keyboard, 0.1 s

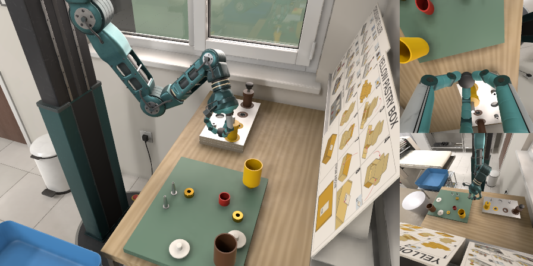R 71 650 851, 0 100 -1, -43 1 90, 26, tips 0 -21 152, 18 10 152, -20 11 152. Base. Camera 810, 0 61 79, 100 1 0

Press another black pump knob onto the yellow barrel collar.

> d10 r5 w21 q2 x15
